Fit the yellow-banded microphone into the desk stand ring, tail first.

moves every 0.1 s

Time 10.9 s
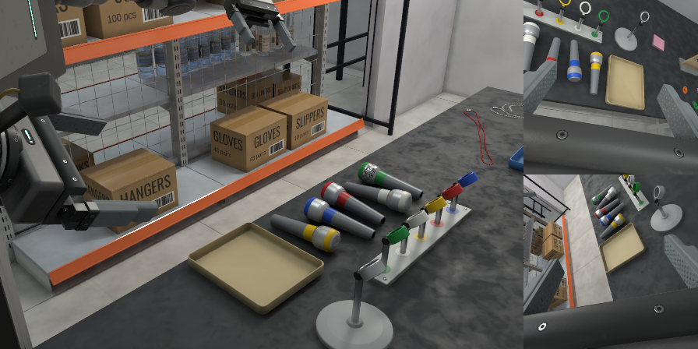C528 R464564373558544569554543428110e364556325 L504575529541555427428471437110e441564621

hold
R500502500 L500502500
R500509500e500509500 L500509500e500509500
R500517500e500518500 L500517500e500518500
R500524500e500525500 L500525500e500524500
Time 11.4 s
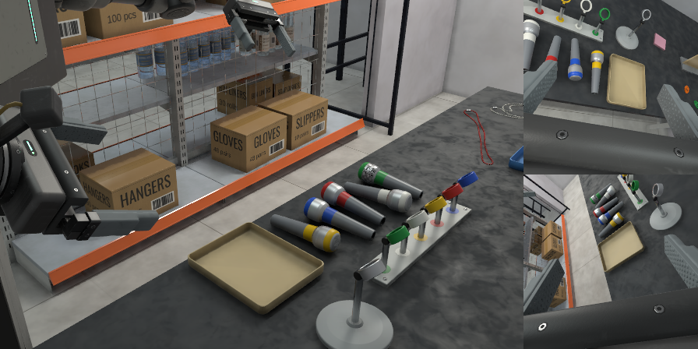C528 R464567373558544569554543428110e364560325 L504578529541555427428471437110e441568621

R500528500e500527501 L501528500e498526501
R500527500e500525501 L500526500e498524501
R500522500e500521500 L499521500e499521500
R500519500e500519500 L499519500e500520500
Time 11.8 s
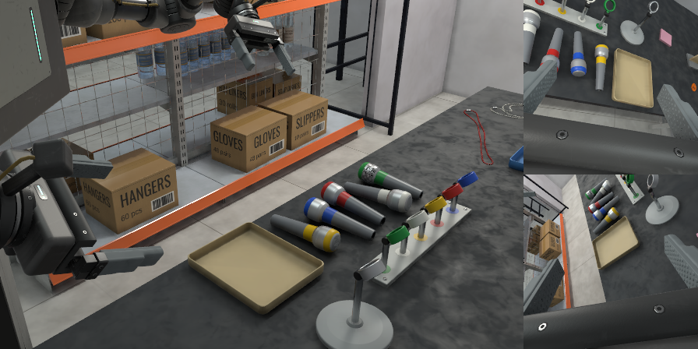C528 R464578373558544569554543428110e364570325 L504588529541555427428471437110e441577621

R499519500e500520500 L500520501e500520500
R500518500e500519500 L500519500e500519500
R500516500e500517499 L500516500e501517500
R500510500e500511499 L500510500e502513500
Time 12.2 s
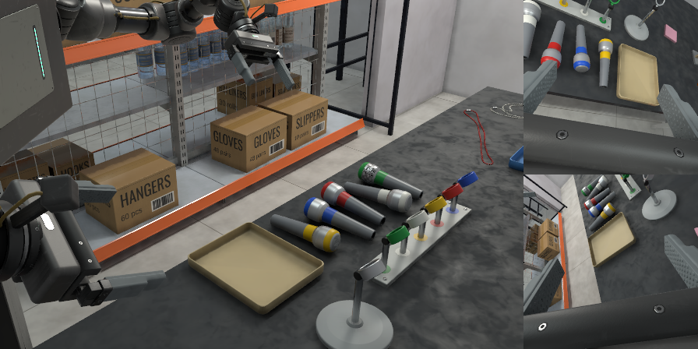C528 R464585373558544569554543428110e364577325 L504596529541555427428471437110e441585621

Le502507499
hold
hold
hold
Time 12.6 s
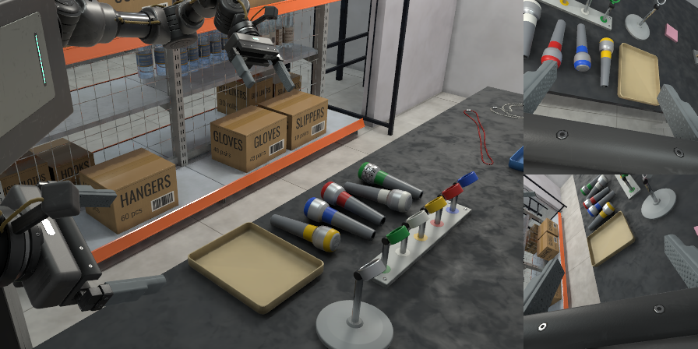C528 R464586373558544569554543428110e364578325 L504597529541555427428471437110e441587621

R501501502500500500487
R507505511500501501500
R513508519500501503474
R515510522500502505500e518496499
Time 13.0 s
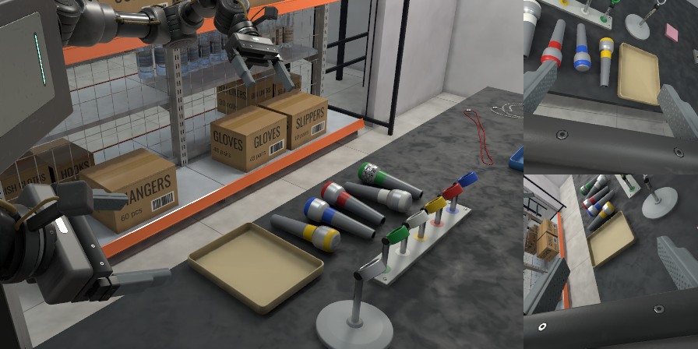C528 R467588377557545569553544427089e366575325 L504597529541555427428471437110e441587621

R515509522500503506500e528518503
R515510523500504507500e538529506
R515510522499504508488e541524508
R519514529499505511500e549519511
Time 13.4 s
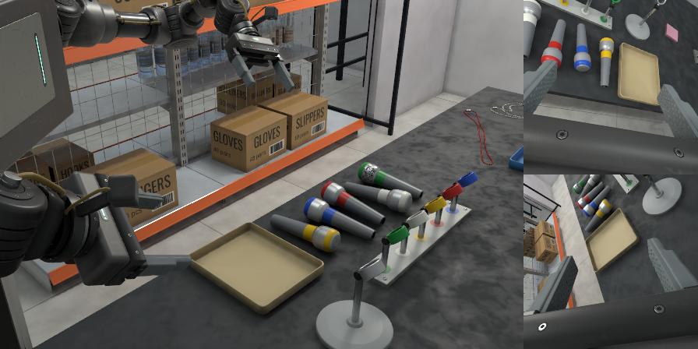C528 R473592386556550566545548425072e379583327 L504597529541555427428471437110e441587621

R525517539499507513487e557510514
R529519545498509515500e561499516
R530520546498510516500e560489518
R529520544498511515500e558484521
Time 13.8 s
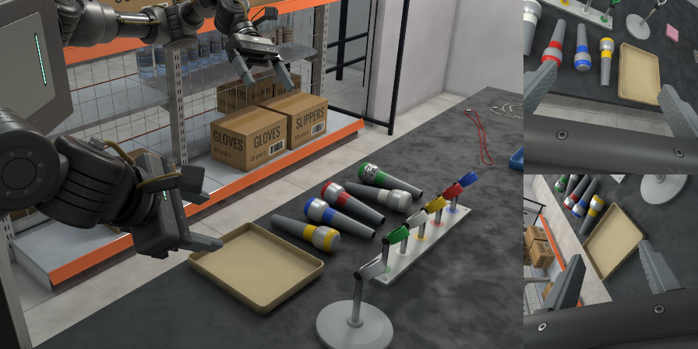C528 R484600403551563559526554420059e403584333 L505597529541555427428471437110e441587621

R529519544498511515500e556481524
R529520544498511514500e556477529
R529520545498512514500e554474533
R529521545497512514500e552473538
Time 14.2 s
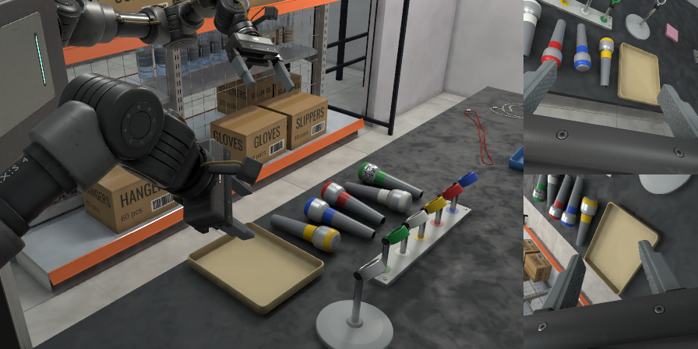C528 R495608421546574549502554416059e426576344 L504597529541555427428471437110e441587621

R529520544497513514500e551474544
R529520543497513513500e548476549
R529522544497514512500e546485556
R529521544496513512500e542484559
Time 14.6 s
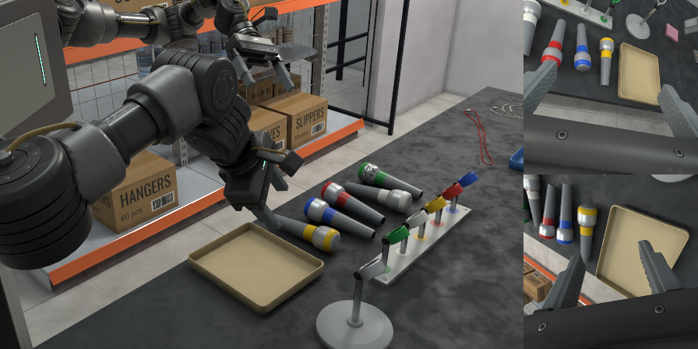C528 R507616439539584538477548416059e445566364 L504597529541555427428471437110e441587621

R529522544496514511500e537486565
R529522544496515511500e533491571
R528524543496515510500e527496574
R528526543496514510500e522502579
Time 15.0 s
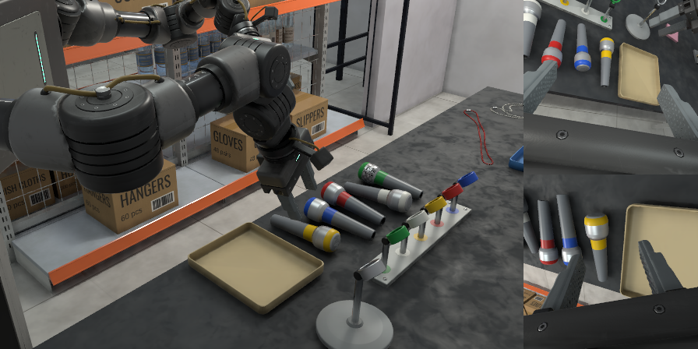C528 R519625456531592525454538420059e459562392 L504597529541555427428471437110e441587621

R527528542496513509500e515502586
R522527535497510507500e508501576
R516523524498506502500e502504552
R508514512
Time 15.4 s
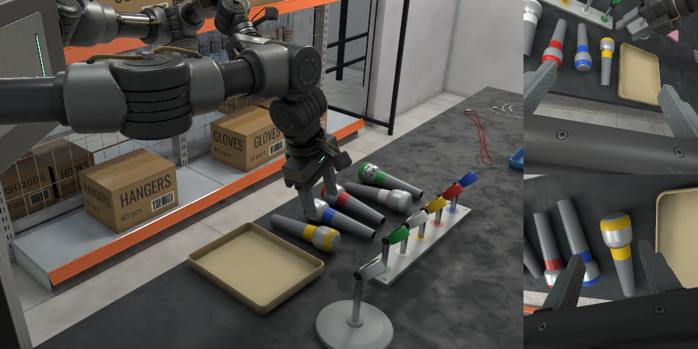C528 R528635470525595516440529425059e463562422 L505598529541555427428471437110e441587621

hold
R501502499501500500500
hold
hold
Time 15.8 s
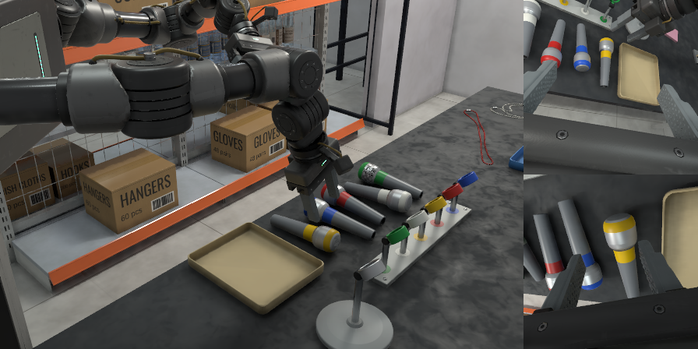C528 R529637471526595517440529426059e463563424 L504597529541555427428471437110e441587621

hold
R499500500
R499501499
R500510500
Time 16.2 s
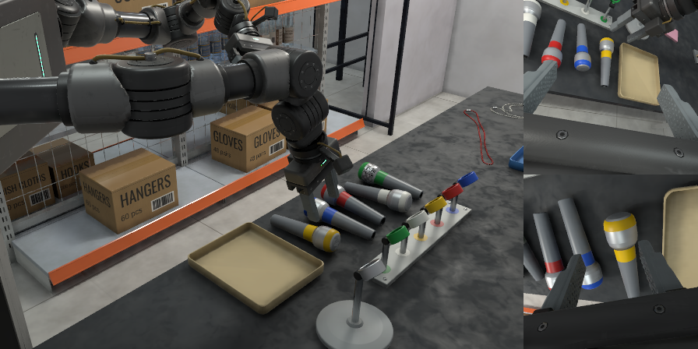C528 R529637471525595517440529426059e463563424 L504597529541555427428471437110e441587621

R502521501
R503532502
R504537502
R503535503
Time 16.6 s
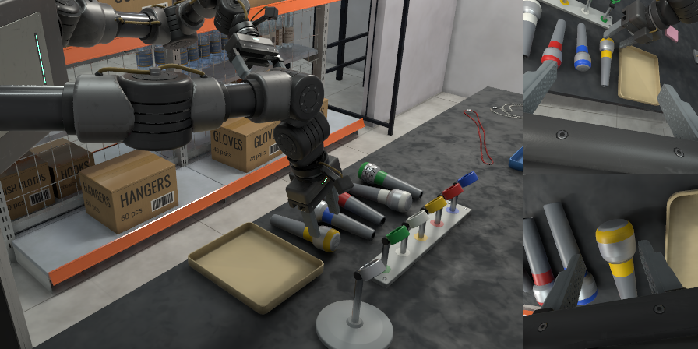C528 R530648472525595517440529426059e462571428 L504597529541555427428471437110e441587621

R503529502
R502519502
R501511500500500500500
R501505500
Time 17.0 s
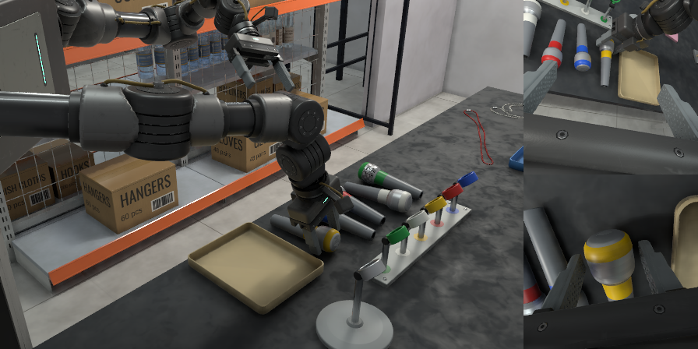C528 R531657472525595517440529426059e461576433 L504597529541555427428471437110e441587621

hold
hold
R500500500500500500460
R500500500500500500460
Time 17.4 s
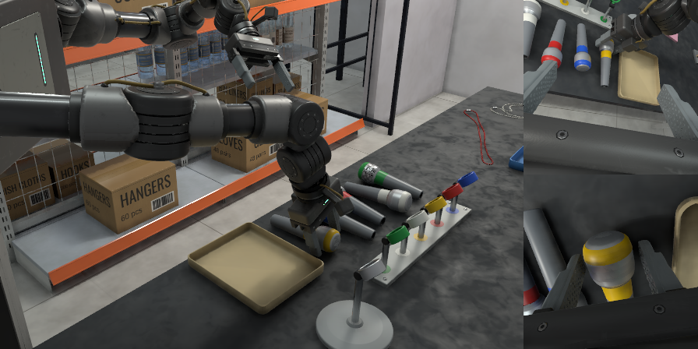C528 R531658472525595517440529426054e461577433 L504597529541555427428471437110e441587621

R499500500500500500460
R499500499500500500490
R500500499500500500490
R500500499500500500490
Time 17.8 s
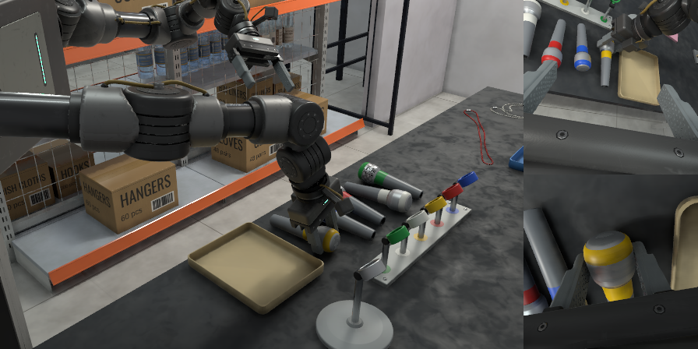C528 R531658472525595517440529426046e461577433 L504597529541555427428471437110e441587621

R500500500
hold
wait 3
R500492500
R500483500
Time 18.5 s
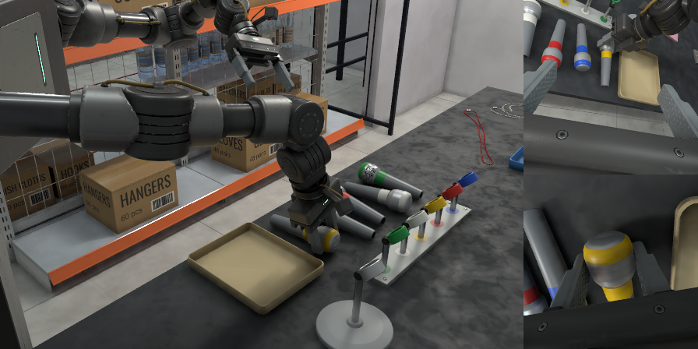C528 R531657472525595517440529425046e461576433 L504597529541555427428471437110e441587621

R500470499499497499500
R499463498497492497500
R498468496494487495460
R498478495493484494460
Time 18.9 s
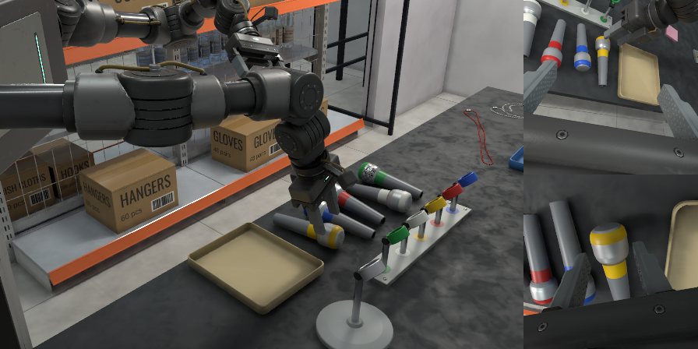C528 R531644472528595515449528419047e462568427 L504597529541555427428471437110e441587621

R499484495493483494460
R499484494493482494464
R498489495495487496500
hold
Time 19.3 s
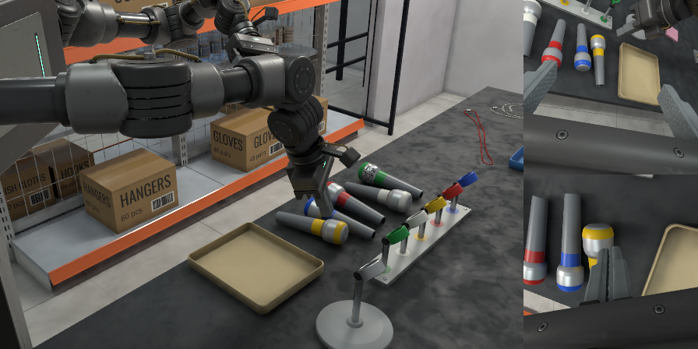C528 R530638469532594513471523407000e463562421 L504597529541555427428471437110e441587621

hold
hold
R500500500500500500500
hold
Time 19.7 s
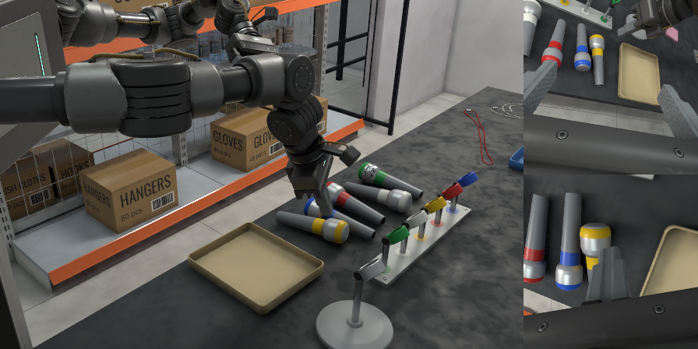C528 R530638469532594513472523407000e463562421 L505597529541555427428471437110e441587621

R498500502500501500540
R496502508501503501500
R493506515502506502500
R491509521503508503500
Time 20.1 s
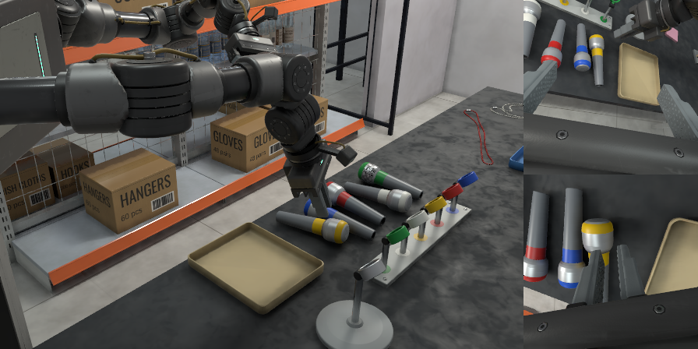C528 R529639472531594513468524408023e463563423 L504597529541555427428471437110e441587621

R491514524503511504500
R493520524504513505500
R496524520504511504500
R502525512502507502500
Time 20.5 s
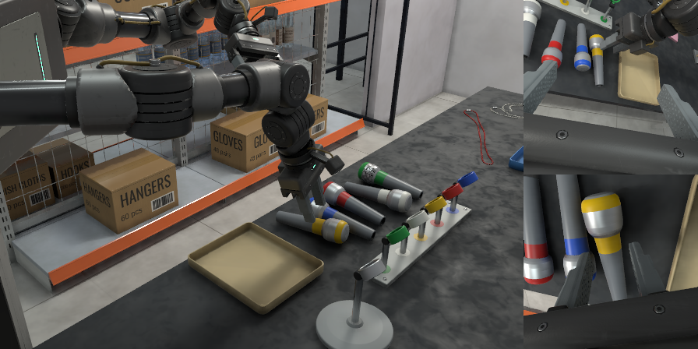C528 R526647482528595513452526416040e461569434 L504597529541555427428471437110e441587621

R505523505
R505520503500501500500
R505516502
R504514501
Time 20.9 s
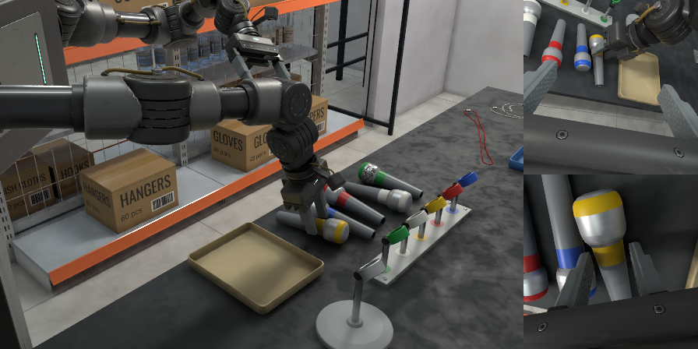C528 R528655483527595513449526418040e459575442 L504597529541555427428471437110e441587621

R503510501
R502507501
hold
hold
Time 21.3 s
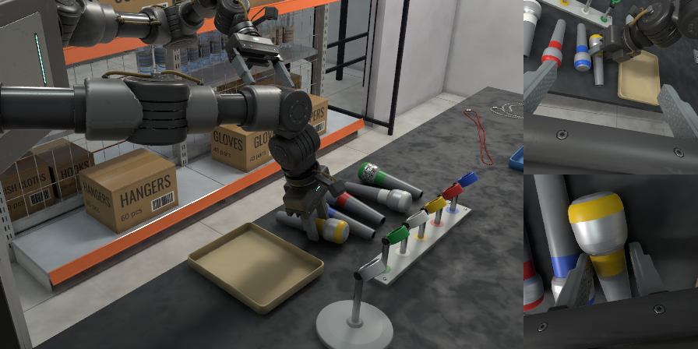C528 R529658484527595513449526418040e458577446 L504597529541555427428471437110e441587621

R500500500
R500500500500500500460
hold
hold
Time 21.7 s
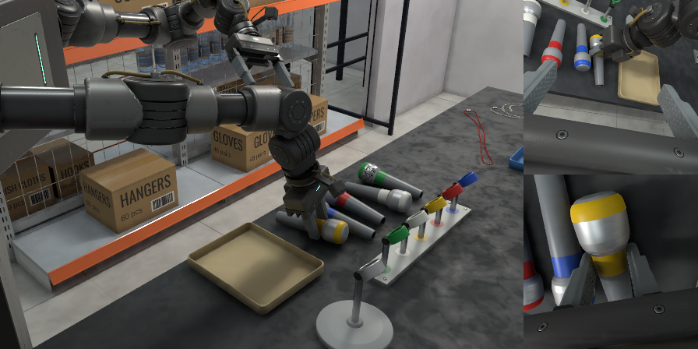C528 R529658484527595513450526418033e458577446 L504597529541555427428471437110e441587621

R500500500
hold
hold
R498495499
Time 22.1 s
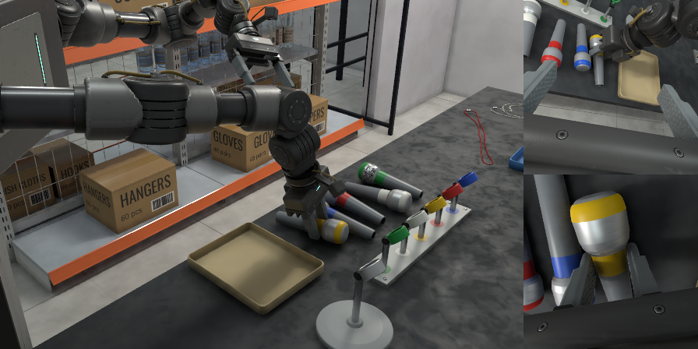C528 R529658484527595513450526418033e458577447 L504597529541555427428471437110e441587621

R496488498
R494475496500499500500
R491466493499497499500
R491465491497491497500
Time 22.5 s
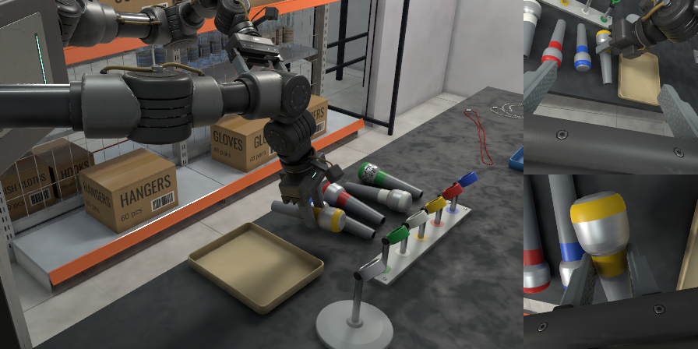C528 R526648482528595513452525416033e461572437 L505597529541555427428471437110e441587621

R493471491495485495500
R495478492493482495500
R497482491493481495500
R497482490494481495500
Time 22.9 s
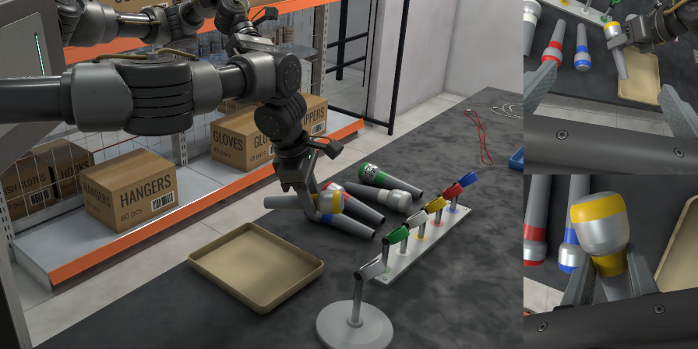C528 R524640478532594511477520405033e462564427 L505597529541555427428471437110e441587621

R497483488494482495500
R497483488495482495500
R497484488495481495500
R498484487495481495500
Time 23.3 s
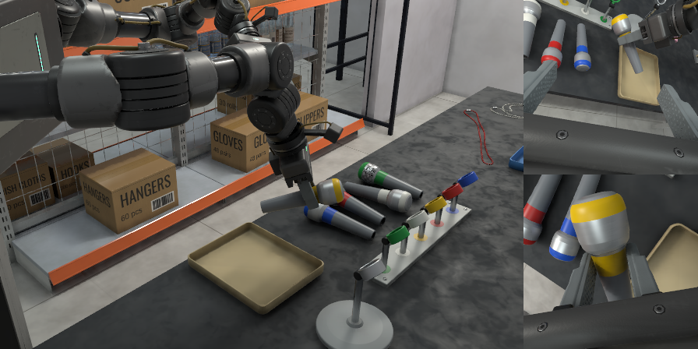C528 R523634474536592513504513401033e462558418 L504597529541555427428471437110e441587621

R498485487495481495500
R498485487497481495500
R498486486497480494500
R499486485497481494500
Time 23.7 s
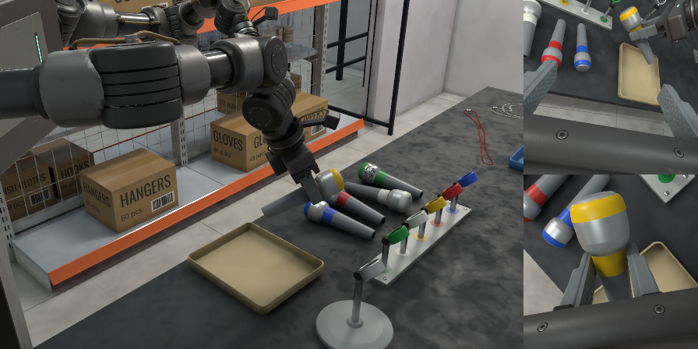C528 R523628468539590519532506405033e461554408 L504597529541555427428471437110e441587621

R498487485498481494500
R498486486499481494500
R499486486499481493500
R499487486499481493500
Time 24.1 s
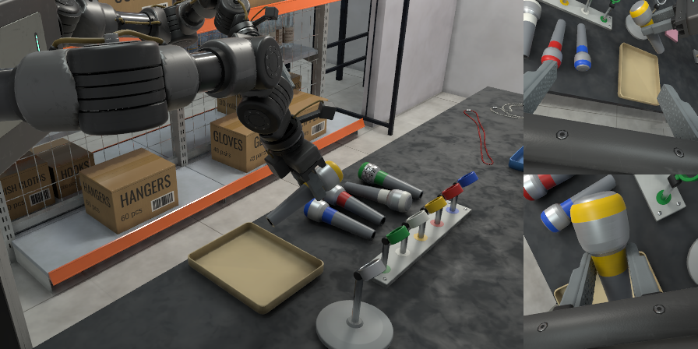C528 R523623462541587527556500417033e459550396 L504597529541555427428471437110e441587621

R498488485500481493500e490492471
R499488485500482492500
R499488485501482492500
R498488486502482492500
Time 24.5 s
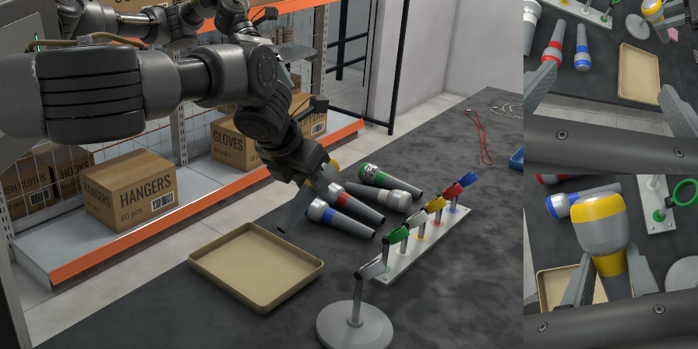C528 R522618457541583539575493434033e455548385 L504597529541555427428471437110e441587621

R499488485502482491500
R499488485503482490500
R499488486503483490500
R499488486504483489500
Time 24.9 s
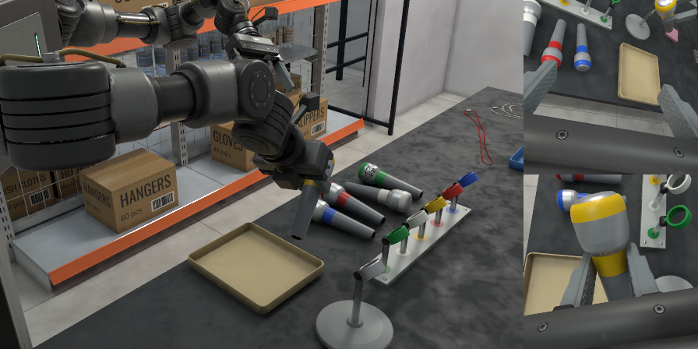C528 R522614451541575552588484454033e450549373 L504597529541555427428471437110e441587621

R499489486504483489500
R499489486505484488500
R499489486506485488500
R499489486506486488500
